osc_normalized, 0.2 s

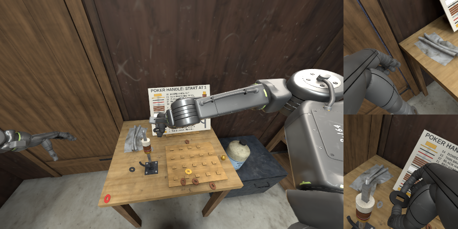R 468 -25 274, 2 36 -93, 100 1 3, 12, tips 14 22 90, 14 55 92, 6 38 53, -8 36 47, -18 35 43. L 521 370 202, -9 -33 -94, -97 26 0, 81, tips 13 10 103, 18 -89 104, 3 -90 105, -11 -90 102, -24 -88 86. Base. Camera 138 -17 621, 76 -16 -62, -21 -98 0

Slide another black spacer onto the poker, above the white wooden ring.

[-0.021, 0.083, 0.062, 0.002, -0.003, -0.058, 1.00, 0.000, 0.000, 0.000, 0.000, 0.000, 0.000, 0.000, 0.000, 0.000, 0.000, 0.000, 0.000, 0.000, 0.000, 0.000, 0.000, 0.000, 0.000, 0.000, 0.000, 0.000, -1.00, 0.000, 0.000, 0.000, 0.000, 0.000, 0.000, 0.000, 0.000, 0.000, 0.000, 0.000, 0.000, 0.000, 0.000, 0.000, 0.000, 0.000, 0.000]
